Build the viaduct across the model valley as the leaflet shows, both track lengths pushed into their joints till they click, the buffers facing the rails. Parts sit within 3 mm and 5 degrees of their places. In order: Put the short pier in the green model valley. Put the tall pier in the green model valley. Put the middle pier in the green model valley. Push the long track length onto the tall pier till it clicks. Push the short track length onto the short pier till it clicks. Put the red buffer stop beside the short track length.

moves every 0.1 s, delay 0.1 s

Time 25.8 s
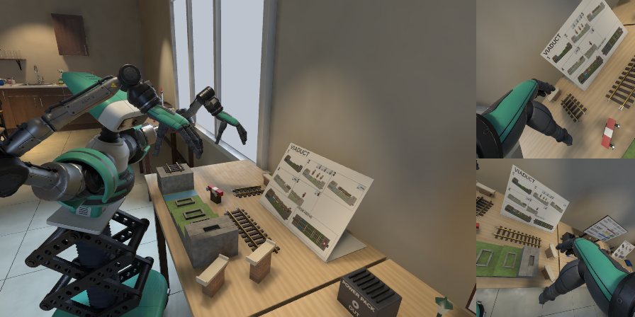C520 R458556422501600500600499505096t515488623i521606624m504606625r487607622l472604602e378549371 L493580526500600500400500494096t515512623i521394624m504394625r487393622l472396602e428569590

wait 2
Li501500500r500511501l500502501
Li502500500m501500500r500542494l502524507
Li502500500m502500500r502564467l506554496
Lr503551448l507561468
Lr502522455l504538454
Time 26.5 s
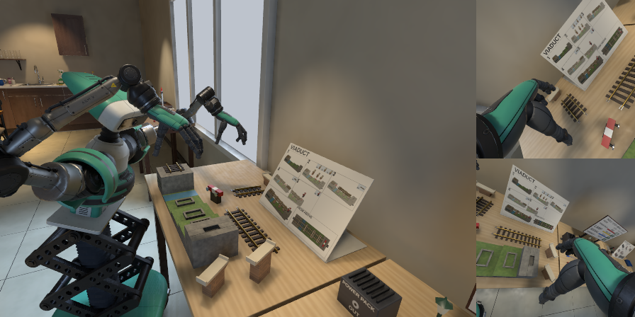C520 R458556422501600500600499505096t515488623i521606624m504606625r487607622l472604602e378549371 L493580526500600500400500494096t515512623i523395624m505394625r488437614l474422609e428569590

Li501500500r501503476l502512463
Ll500500483
Li500502501r500501496l501500495
L505503502501499500500i500503501r500500498l500500498
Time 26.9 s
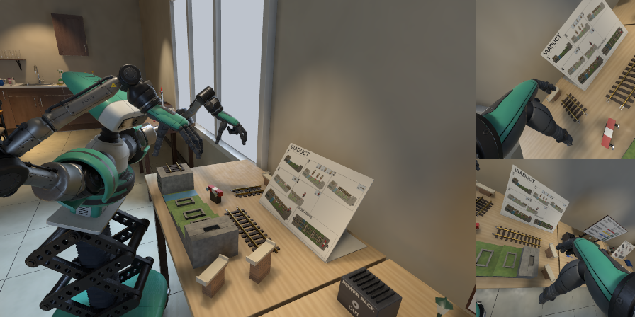C520 R458556422501600500600499505096t515488623i521606624m504606625r487607622l472604602e378549371 L493580526500600500400500494096t515512623i524395624m506394625r490460568l479461562e428569590

L512508506501498500500t500489503i500508502m500506501r500500498l500499498
L523515512502496500500t500497501i500503501m500503500r500500499l500500499
L534521517504493500500t500495501i500505500m500505500r500500501
L541526520505492501500t500494499i500504499m500508499r500500501
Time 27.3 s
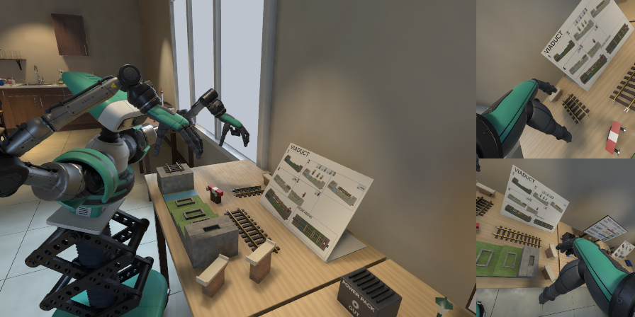C520 R458557422501600500600499505096t515488623i521606624m504606625r487607622l472604602e378549371 L498583529500600502400500491092t515506625i524401626m506398626r490460565l478461559e429570589

L543529520506492501500t500492501i500505500m500501500
L543529520506491501500t500487501i500503500m500506500r500500498l501499499e513505484
R499499500 L542530520507491501500t500499500m500503500r500500499l501500500e514502480
L541530521508491501500t500496499i500506500m500510500e515504477
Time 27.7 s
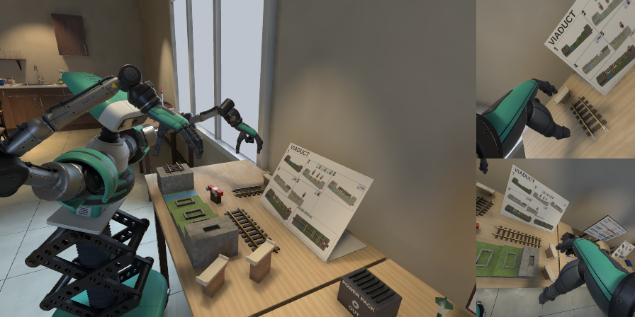C520 R458557422501600500600499505096t515488623i521606624m504606625r487607622l472604602e378549371 L515595536497600509402499480080t515499625i524405626m506402625r490460566l479461559e434573583

L540531522509491501500t500494499i500509499m500512500r500500501l500500501
L539533524509491502500t500491499i500509499m500512500
L538533526508492502500t500491500i500509500m500506500
L532533525507493501500t500490499i500504500m500505499r500500499l500500499
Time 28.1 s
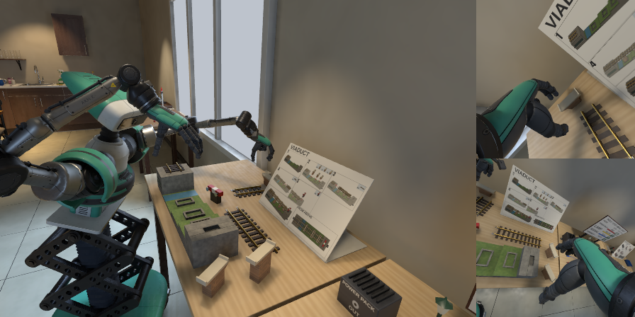C520 R458556422501600500600499505096t515488623i521606624m504606625r487607622l472604602e378549371 L531608546492598520405499468061t515491624i524415625m506415625r490460566l479461559e441575572

L524533521505494500500t500499500m501502500r500499500l501500500
L516529513504496500500t500495500i500504500m500504500r500500499l501500500
L508523506t501483497i499511499m500510498r500500498l500500498
L503515501t500496500i500503500m500502500r500501500l499500500
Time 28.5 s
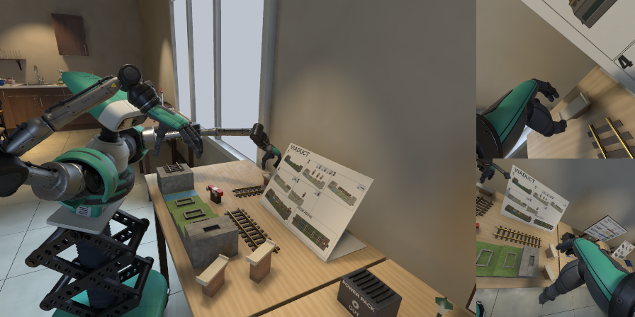C520 R458556422501600500600499505096t515488623i521606624m504606625r487607622l472604602e378549371 L541621554487596526408499460050t515485624i524419625m506420625r490460566l479461559e445581560

L500508501t500506500i500498500m500498500r500500501l500500501
Lm500495501
hold
hold
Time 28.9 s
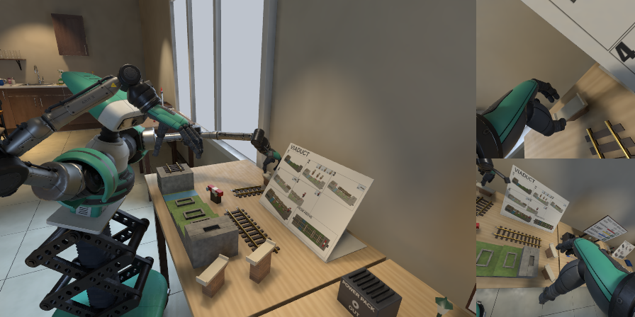C520 R458556422501600500600499505096t515488623i521606624m504606625r487607622l472604602e378549371 L542625554488595527409500460047t515483624i523422625m506421625r490460566l479461560e445583560

hold
L500507501
L500515501500501500500
L500520501
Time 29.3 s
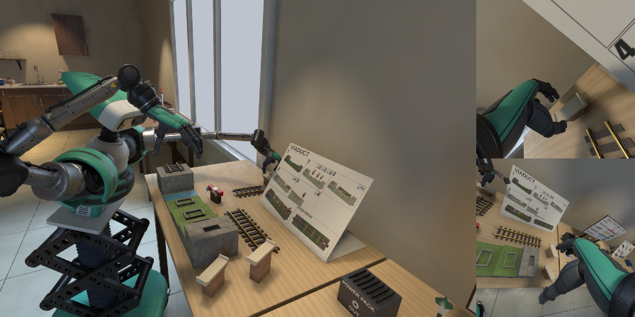C520 R458556422501600500600499505096t515488623i521606624m504606625r487607622l472604602e378549371 L542627555488595527408500460050t515486624i523421625m506421625r490460566l479461560e445583560

L500520501t500497500i500503500m500502500
L500519500t500496500i500501500m500501500
L500517500t500490500i500504500m500504500r500500498l500500498
L500510499t500499500i500501500m500501500r499500500l500500499
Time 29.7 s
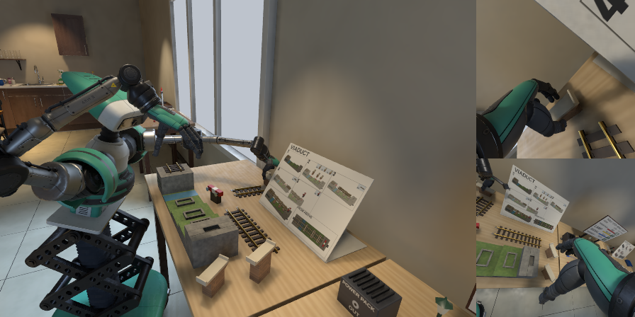C520 R458556422501600500600499505096t515488623i521606624m504606625r487607622l472604602e378549371 L542635555488595527408500460046t515483624i523423625m506422625r490460566l479461560e445587561

Lt500494500i500504500m500504500r500500499l500500499
Lt500503500i500499500m500500501r500500501l500500501
Lt500499500i500502500m500502500
Lt499497500i500505500m500505500
Lt500496500i500505500
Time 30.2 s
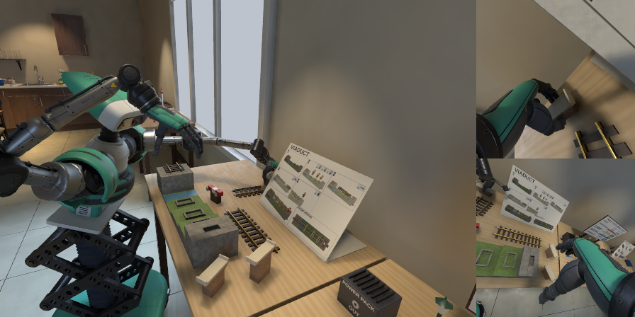C520 R458556422501600500600499505096t515488623i521606624m504606625r487607622l472604602e378549371 L542637555488595528408500461040t515480624i523426625m506425625r490460566l479461559e445588561

Li500505500m500505500
Lt500497500i500505500m500505500
Lt500497500m500505500
Lt500501500i501500500m500505500
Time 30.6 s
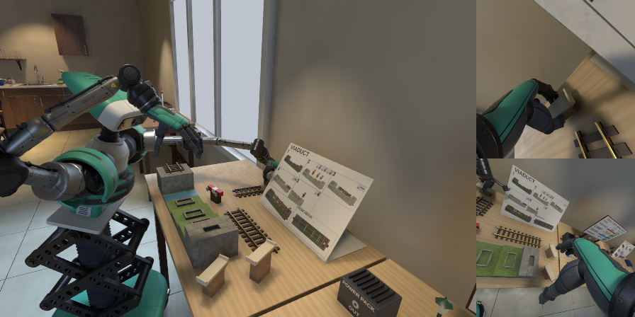C520 R458556422501600500600499505096t515488623i521606624m504606625r487607622l472604602e378549371 L542637555488595527408500460030t515477624i523432625m506432625r490460566l479461559e445588561

Lt500495499i500502499m500502499r500500499
Lt501487497i499505499m500504498r500500497l500500498
Lt501481495i499508498m500506497l501500497
Lt501483496r500500497
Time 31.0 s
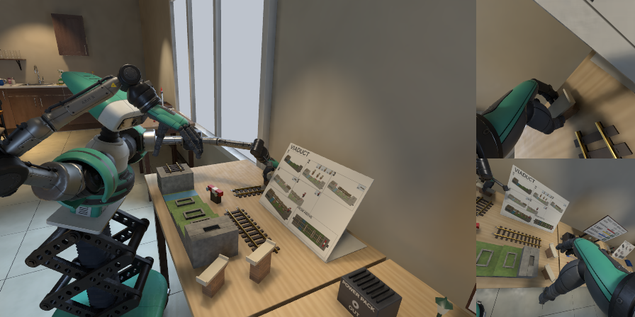C520 R458556422501600500600499505096t515488623i521606624m504606625r487607622l472604602e378549371 L542637555488595527408500460028t515476624i523433625m506433625r490460564l478461558e445588561

Li499509498m500508497r500500497l501499497
Lr500500497
Lr500500497l500500498
Lt501484496r500500497l500500498
hold
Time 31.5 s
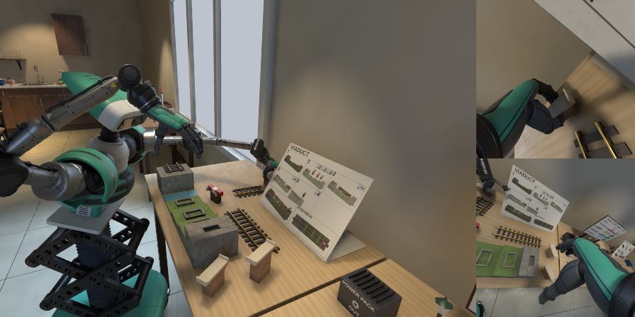C520 R458556422501600500600499505096t515488623i521606624m504606625r487607622l472604602e378549371 L542637555488595527408500460027t515475624i524433625m506433625r490460560l479460554e445588561

L499495501r500499497l500499498e500494503
L497488501500498500500
L492478504499494500500
L486468506498490501500r499499499l500499499
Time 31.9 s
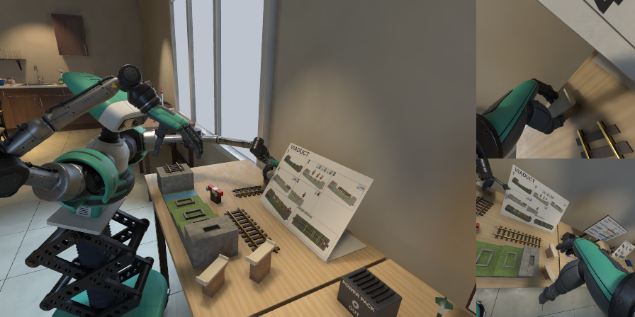C520 R458557422501600500600499505096t515488623i521606624m504606625r487607622l472604602e378549371 L542634555488595527409500459027t515475624i524433625m506433625r490459557l478459552e445587562

L481460509498487501500
L479456509498484501500
L478454509498483501500r500498499
L477455506499483502500
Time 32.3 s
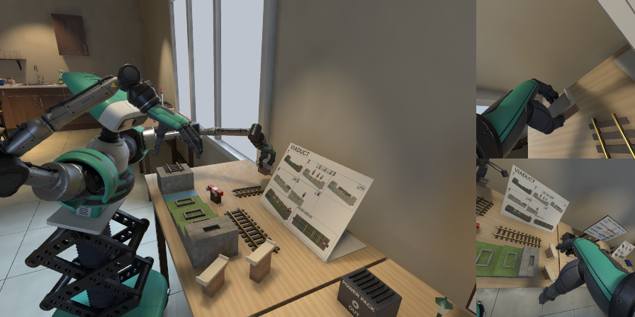C520 R458556422501600500600499505096t515488623i521606624m504606625r487607622l472604602e378549371 L534618559482596521419498442027t515475624i524433625m506433625r490458556l478458551e444580566

L479461504499485502500
L483471502499488501500e498485498
L489482501500493501500e497488499
L495492500500497501500
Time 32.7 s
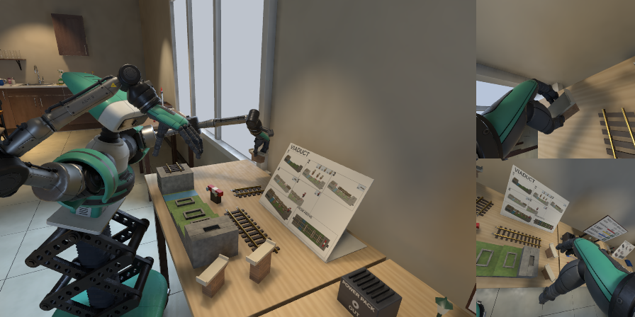C520 R458556422501600500600499505096t515488623i521606624m504606625r487607622l472604602e378549371 L526604560478596516431496428027t515475624i524433625m506433625r490457556l478458551e442573566

hold
hold
L500499500
hold
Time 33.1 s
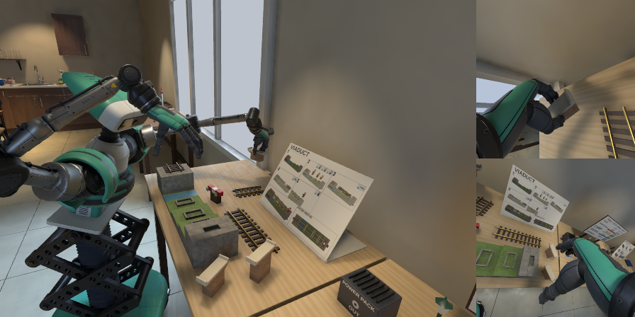C520 R458557422501600500600499505096t515488623i521606624m504606625r487607622l472604602e378549371 L526603560477596516432496427027t515475624i524433625m506433625r490457556l478458551e442572566

B500496502
B499489506
B498481511
B497473515
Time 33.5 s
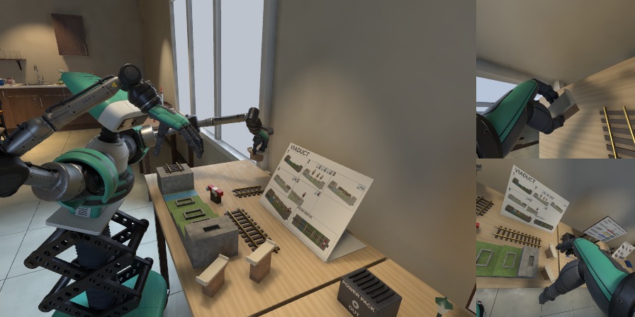C520 R459556421501600500600499506096t515488623i521606624m504606625r487607622l472604602e379549369 L525603560477596515433495426027t515475624i524433625m506433625r490457556l478458551e442572564

B497466519
B496459523
B496453526
B495447529
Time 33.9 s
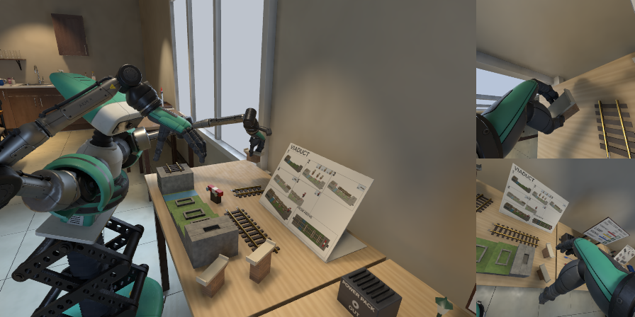C520 R462556411501600500599499513096t515488623i521606624m504606625r487607622l472604602e387549353 L519603553476596514438495422027t515475624i524433625m506433625r490457556l478458551e436572552

Lt502484496 B495443532
B495439534
B496437535
B495435536
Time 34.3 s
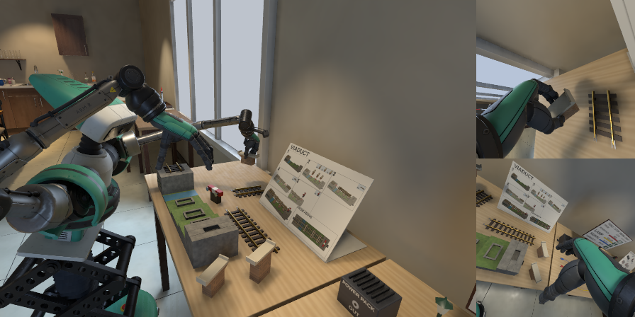C520 R468556399501600500598499521096t515488623i521606624m504606625r487607622l472604602e395549338 L513603545475596512444496417027t515475624i524433625m506433625r490457556l478458551e430572540

B495435536
B495436536
B495438534
B495441533
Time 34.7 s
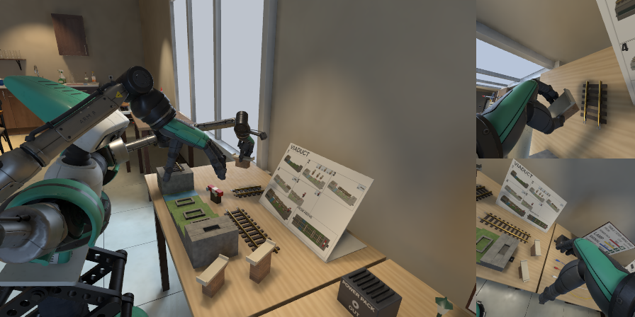C520 R476556384501600500595499531096t515488623i521606624m504606625r487607622l472604602e410549316 L506603535474596509453496412027t515475624i524433625m506433625r490457556l478458551e425572521

B496445530
B496450528
B496456524
B496463521
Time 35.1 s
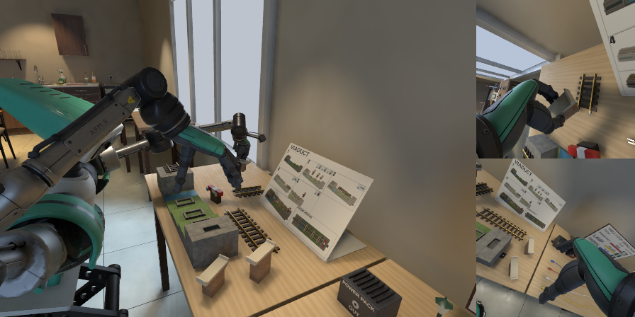C520 R484557373501600500592499539096t515488623i521606624m504606625r487607622l472604602e425549299 L502603525473596507461496408027t515475624i524433625m506433625r490457556l478458551e421572504

B497470517
B498478513
B499486508
hold
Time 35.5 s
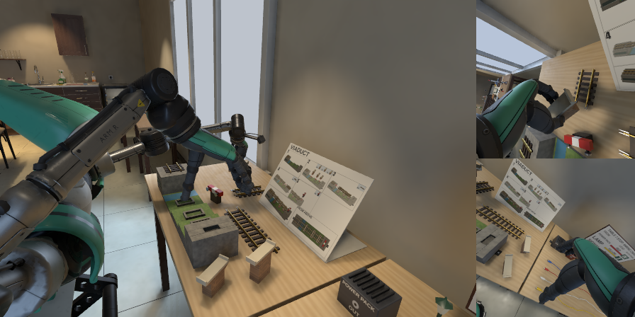C520 R489557367501600501590499543096t515488623i521606624m504606625r487607622l472604602e434549290 L499603520473596506465496407027t515475624i524433625m506433625r490457556l478458551e420572495

hold
hold
hold
hold
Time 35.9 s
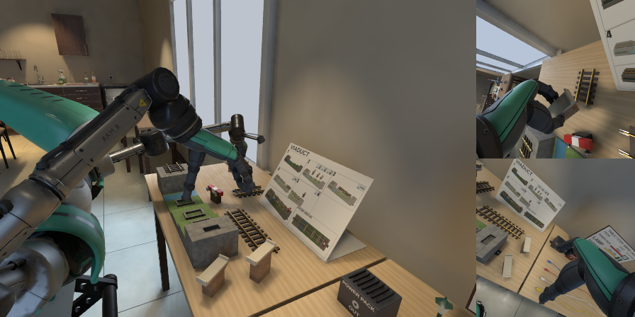C520 R489556368501600500590499543096t515488623i521606624m504606625r487607622l472604602e435549289 L499603521473596506465496406027t515475624i524433625m506433625r490457556l478458551e420572494

hold
hold
hold
L496498491500497500500
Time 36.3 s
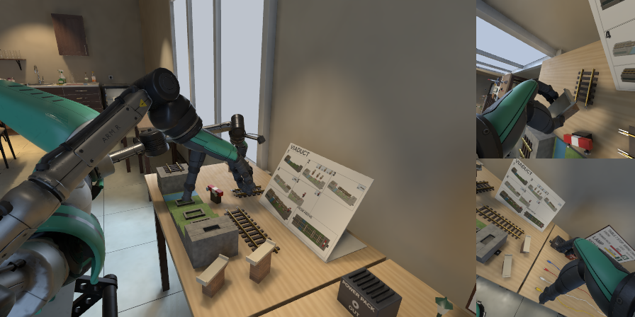C520 R489556367501600500590499543096t515488623i521606624m504606625r487607622l472604602e435549289 L499603520473596506465496406027t515475624i524433625m506433625r490457556l478458551e420572494

L492497480499494500500
L486496466498490500500
L482496457498486500500e496492501
L480495451497484499500e494477498
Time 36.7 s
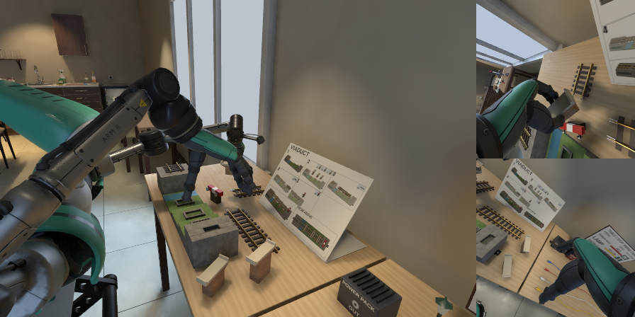C520 R489556367501600500590499543096t515488623i521606624m504606625r487607622l472604602e435549289 L495602511473596501474494404027t515475624i524433625m506433625r490457556l478458551e419572495

L479495450497483499500e494465493
Re499498500 L478495450496482499500e493462489
L477497450496482499500e493465487
L477500450496481499500e495473487
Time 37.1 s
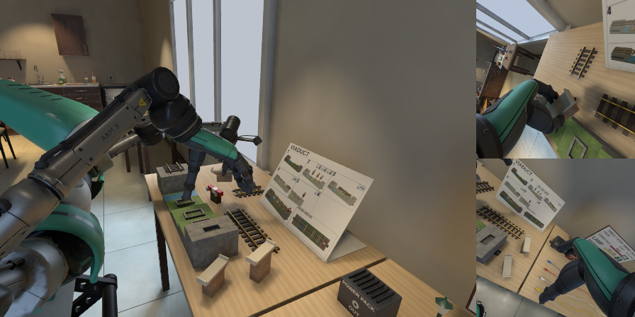C520 R489556367501600500590499543096t515488623i521606624m504606625r487607622l472604602e435549289 L487601490476597492497491400027t515475624i524433625m506433625r490457556l478458551e416560493

L478501450496481499500e496477487
L479504450496482498500e496478486
L480506449496483498500e496475482
L481511449496484498500e497476479
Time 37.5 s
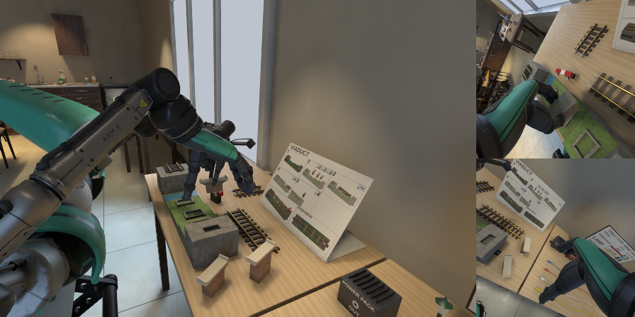C520 R489556367501600500590499543096t515488623i521606624m504606625r487607622l472604602e435549289 L478602470482597482522486403027t515475624i524433625m506433625r490457556l478458551e414550488

L483515451497485498500e500484483
L486523460497487498500e504496490
L491526471498491499500
L495525484498495500500
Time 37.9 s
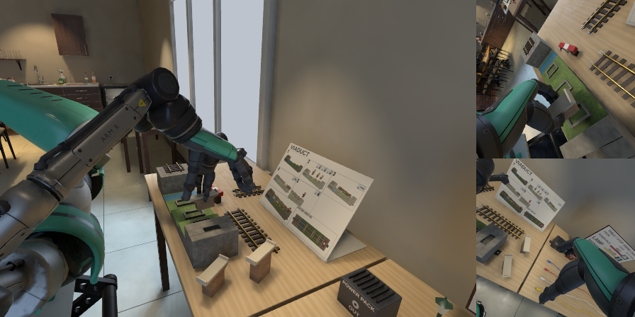C520 R489557367501600500590499543096t515488623i521606624m504606625r487607622l472604602e435549289 L471610452490597476539482410027t515475624i524433625m506433625r490457556l478458551e413544481

L498519494
L499512499
L500505500
hold
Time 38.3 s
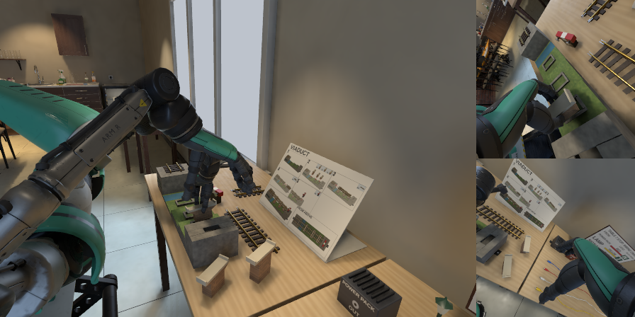C520 R489556367501600500590499543096t515488623i521606624m504606625r487607622l472604602e435549289 L470617449490596475541481411027t515475624i524433625m506433625r490457556l478458551e415546481

hold
hold
L499501500501500499500
L499503500501500498500
L499505500502500498500
